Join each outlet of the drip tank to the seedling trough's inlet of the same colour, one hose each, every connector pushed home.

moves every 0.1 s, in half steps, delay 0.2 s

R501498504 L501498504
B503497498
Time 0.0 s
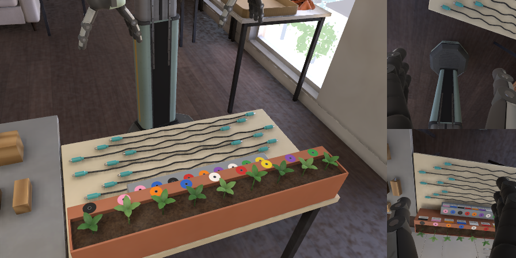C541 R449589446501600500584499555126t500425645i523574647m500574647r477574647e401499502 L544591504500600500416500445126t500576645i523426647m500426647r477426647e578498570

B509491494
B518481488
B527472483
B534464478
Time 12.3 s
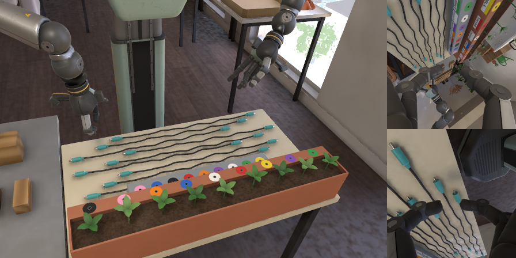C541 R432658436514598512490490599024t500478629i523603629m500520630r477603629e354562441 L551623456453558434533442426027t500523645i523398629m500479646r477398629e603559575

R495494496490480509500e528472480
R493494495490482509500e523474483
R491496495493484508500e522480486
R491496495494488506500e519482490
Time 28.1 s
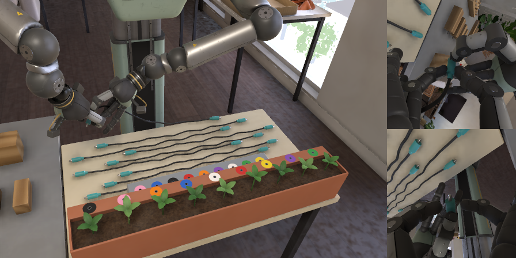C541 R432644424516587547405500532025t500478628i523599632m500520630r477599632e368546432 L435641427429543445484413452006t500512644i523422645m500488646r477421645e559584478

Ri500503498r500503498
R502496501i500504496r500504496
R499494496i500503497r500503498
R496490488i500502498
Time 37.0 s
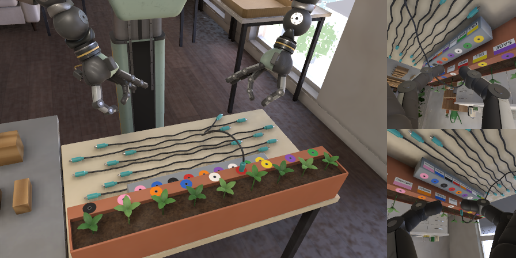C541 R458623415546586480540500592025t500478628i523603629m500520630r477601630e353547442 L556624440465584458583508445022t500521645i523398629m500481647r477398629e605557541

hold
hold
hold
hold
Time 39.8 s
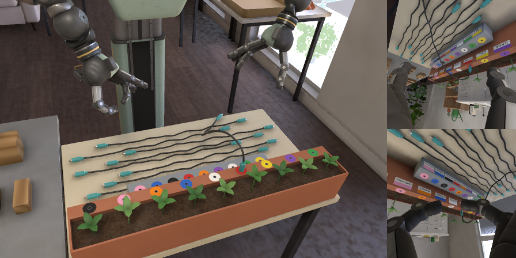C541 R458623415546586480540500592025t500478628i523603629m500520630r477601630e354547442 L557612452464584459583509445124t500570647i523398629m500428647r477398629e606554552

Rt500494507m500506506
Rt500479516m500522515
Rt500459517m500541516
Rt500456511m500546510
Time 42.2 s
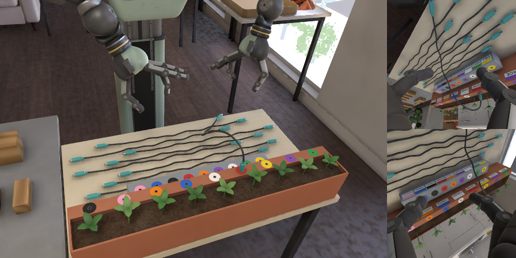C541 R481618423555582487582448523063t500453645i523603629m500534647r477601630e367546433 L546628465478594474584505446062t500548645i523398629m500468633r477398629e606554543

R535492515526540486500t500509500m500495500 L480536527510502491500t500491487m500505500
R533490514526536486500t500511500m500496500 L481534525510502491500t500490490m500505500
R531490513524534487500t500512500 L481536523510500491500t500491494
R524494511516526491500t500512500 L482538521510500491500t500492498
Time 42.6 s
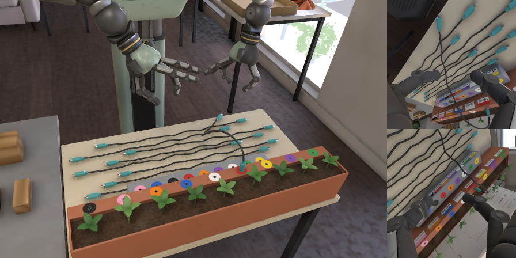C541 R489616425559580488579440487044t500463645i523603629m500524647r477601630e373548430 L542636471484597482584503446040t500535633i523398629m500477631r477398629e605556536

R514496507510516495500t500504499i500499501m500493498r500501499 L484540520510500491500t500494500e488502451
R505496504505506498500t500511496i500495504m500481493r500498501 L484542520509500493500t500493501m500501500e486494450
R501498503503502499500t500503500i500500501m500501500r500501499 L485540518509500493500t500497500m500503499r500500501e482490449
Rt500504500m500499500e503502499 L485540518510500491500t500495498i500504503m500508496r500502502e478492448
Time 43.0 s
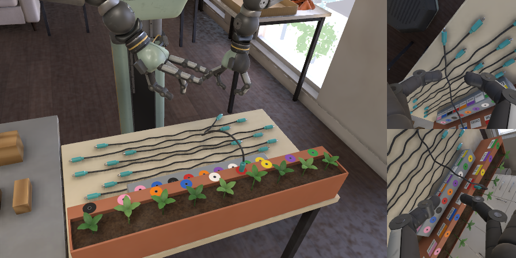C541 R494615427561578487572438467028t500473645i523602629m500519646r477601630e376549428 L539645475491599489584502446029t500527629i523398629m500479631r477398629e602558526

Rt500500501i500503498m500511503 L486540516510500491500t500499500i500499500m500500501r500500501e477504445
R497498501t500500501r500504496 L488540515509500493500t500499500i500499500m500501500e479516457
L488540515506500494500t500499501m500496502r500499499
Rm500502501 L491540514506500496500
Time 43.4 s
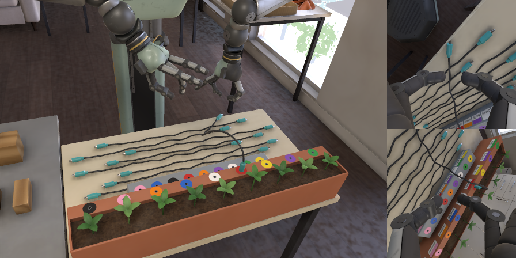C541 R494615427561578487571438467023t500477644i523603629m500518646r477600631e377549428 L536654479497600496584501446022t500523628i523399630m500483629r477398630e598557515

Rr500504496 L492538510503500497500
Rr500504496 L495534507503500497500i500499499
L496528505i500498498
L497522503
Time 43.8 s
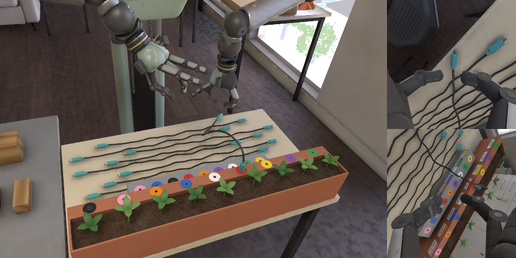C541 R494615427561578487571438467027t500477645i523603629m500522647r477600632e377549428 L535664481501600501584500447024t500522629i523399631m500481630r477398629e594563508

L499518502
L499512502
L499506502
L499502502
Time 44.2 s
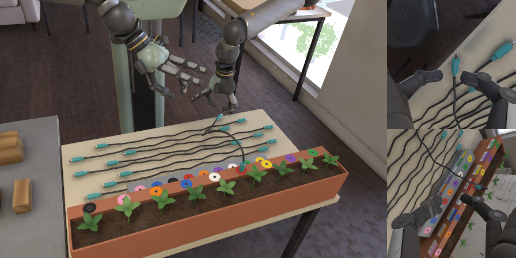C541 R494615427561578487571438467027t500477645i523603629m500521647r477600632e377549428 L534668481501600501584500446024t500522629i523399631m500480630r477398629e594566508

hold
hold
L502508501
L504518499
L506522500
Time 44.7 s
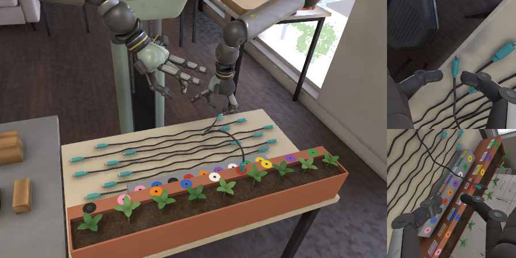C541 R494615427561578487571438467027t500477645i523603629m500521647r477600632e377549428 L534669481501600501584500446024t500522629i523399631m500480630r477398629e594567508

L506518500
L504510501
hold
hold
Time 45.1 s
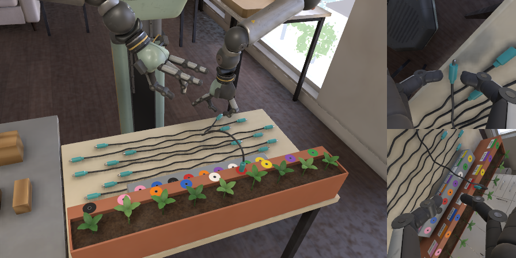C541 R494615427561578487571438467027t500477645i523603629m500521647r477600632e377549428 L536674481501600501584500446024t500522629i523399631m500480630r477398629e594569509

hold
L497502501
L498506499
L499508502
L499508502
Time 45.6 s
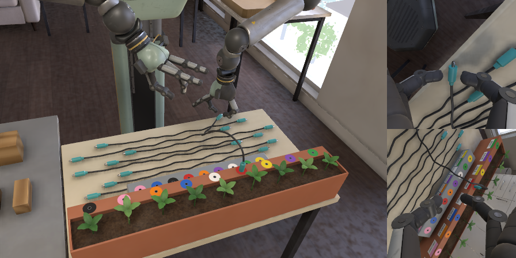C541 R494615427561578487571438467027t500477645i523603629m500521647r477600632e377549428 L536674481501600501584500446024t500522629i523399631m500480630r477398629e594570508

L499508502
L499508502
L499508502
L499508502
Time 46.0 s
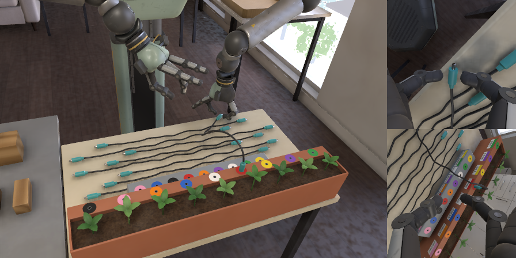C541 R494615427561578487571438467027t500477645i523603629m500521647r477600632e377549428 L536676481501600501584500446024t500522629i523399631m500480630r477398629e593571508

L499508502
L499508502
L499498502
hold
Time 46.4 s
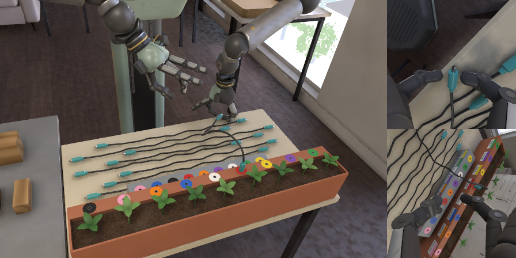C541 R494615427561578487571438467027t500477645i523603629m500521647r477600632e377549428 L536678481501600501584500446023t500522629i523399631m500480630r477398629e593572508

hold
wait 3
Lt500498500i500498498m500502500
Lt500495500m500505500
hold
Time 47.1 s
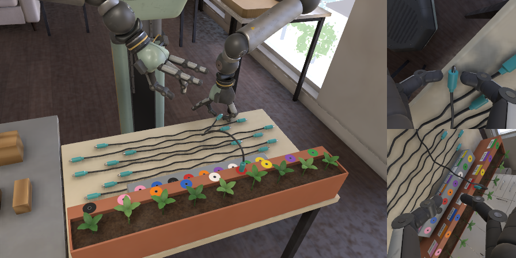C541 R494615427561578487571438467027t500477645i523603629m500521647r477600632e377549428 L536678481501600501584500446023t500522629i523399631m500481630r477398629e593572508

Lt500496500m500501500
Lt500497500m500499499
Lt500497500
L499502502t500497500
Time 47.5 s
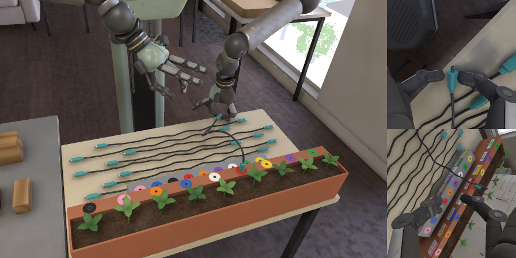C541 R494615427561578487571438467027t500477645i523603629m500521647r477600632e377549428 L536678481501600501584500446017t500517629i523400631m500482631r477398629e593572508

Lt500497500
Lt500497500
hold
Lt500497501
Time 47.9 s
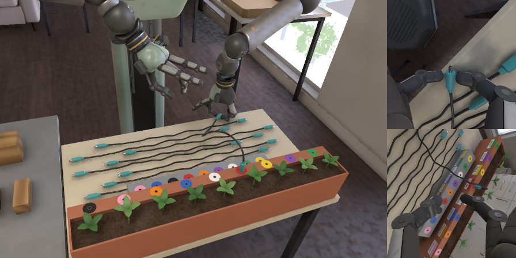C541 R494615427561578487571438467027t500477645i523603629m500521647r477600632e377549428 L536678481501600501584500446015t500514628i523400631m500482630r477398629e593572508

hold
hold
Lt500497500
Lt500502500
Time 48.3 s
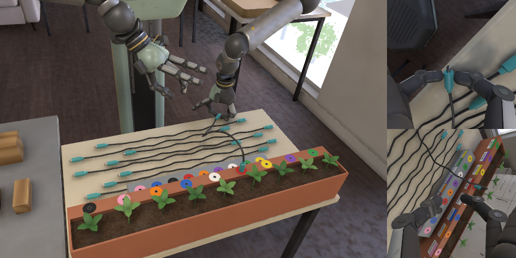C541 R494615427561578487571438467027t500477645i523603629m500521647r477600632e377549428 L536678481501600501584500446013t500512629i523400631m500481630r477398629e593572508

Lt500500498i500499499m500505498r500502502
Lt500497497i500502502m500510496r500506505
L499502502t500495497i500505504m500512495
Li500507505m500509496r500506505
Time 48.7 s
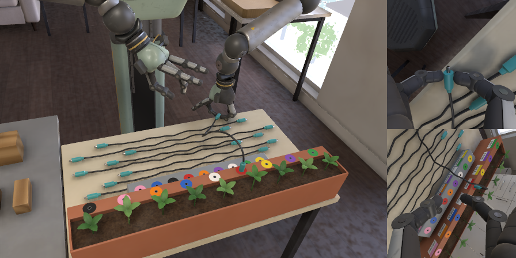C541 R494615427561578487571438467027t500477645i523603629m500521647r477600632e377549428 L536678481501600501584500446011t500512628i523400632m500483629r477398630e593572508

Lt500494497i500507505m500509496r500506505
Li500507505r500507505
Li500507504r500507505
L499502502i500507504r500507504
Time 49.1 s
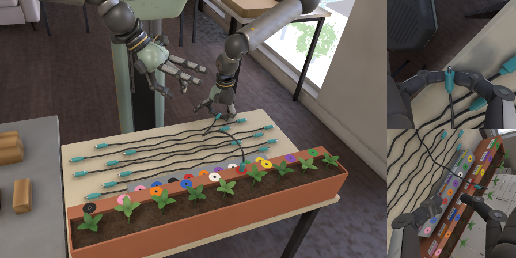C541 R494615427561578487571438467027t500477645i523603629m500521647r477600632e377549428 L536678481501600501584500446008t500511627i523408637m500485629r477405636e593572508

Lt500494498i500505503r500507504
Li500506503r500507504
L499500502r500507504
hold
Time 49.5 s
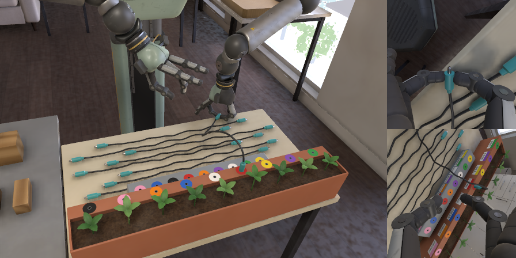C541 R494615427561578487571438467027t500477645i523603629m500521647r477600632e377549428 L536678481501600501584500446008t500511627i523416642m500485629r477415641e593572508

Li500504502r500504502
hold
hold
R504498506503504497500 L499498502t500493496m500512494r500501500
R509500512506508494500 L499490502498500499500t500487492i500498499m500520487r500499499
